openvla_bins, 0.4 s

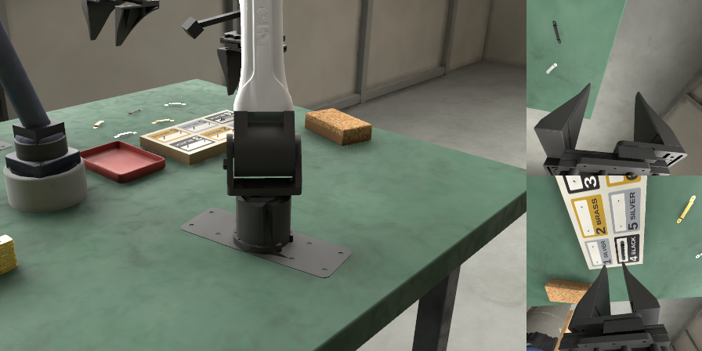R -45 -147 1004, -1 91 41, -80 -25 55, 26. L -320 -280 1187, -5 92 40, -80 -27 53, 75. Camera 1190, 1 -92 -40

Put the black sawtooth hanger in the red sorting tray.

114 137 139 128 139 132 88 128 128 128 128 128 128 255
